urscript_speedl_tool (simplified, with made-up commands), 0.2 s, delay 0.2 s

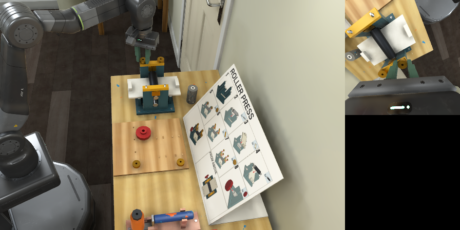R -72 786 911, 0 100 0, -96 0 29, 26. Base. Camera 937, 4 77 63, 100 -5 0

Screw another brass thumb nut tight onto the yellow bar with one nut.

speedl(in_tool([0.000, 0.000, 0.000, 0.00, 0.00, 0.00]), a=5)
rq_move(161)
set_base([0.000, 0.000, 0.00])
